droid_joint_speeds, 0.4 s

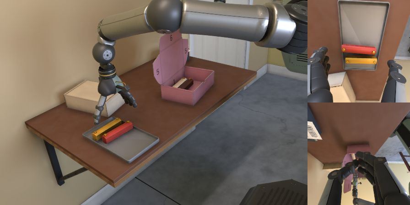R joints 110 49 -117 73 -70 49 -68, 597 -291 213, -6 57 -82, -99 -12 -1, 0, tips 0 -8 145, 23 2 146, 0 6 148, -23 2 146. L joints 110 44 -133 69 -69 24 17, 608 446 113, -1 0 -100, 12 99 0, 126, tips 0 82 141, 23 -81 143, 0 -81 143, -23 -81 142. Torso joints 657. Base. Camera -146 1100 695, 57 -66 -49, -79 -61 -8

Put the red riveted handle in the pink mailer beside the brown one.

[0.00, 0.00, 0.00, 0.00, 0.00, 0.00, 0.00, 1.00, 0.000, 0.000, 0.000, 0.000, 0.000, 0.000, 0.000, 0.000, 0.000, 0.000, 0.000, 0.000, -0.50, -0.01, 0.34, -0.24, 0.08, -0.23, -0.13, 0.00, 0.000, 0.010, -0.007, 0.000, -0.009, -0.006, 0.000, -0.011, -0.009, 0.000, -0.008, -0.007, -0.001, 0.000, 0.000, 0.000]
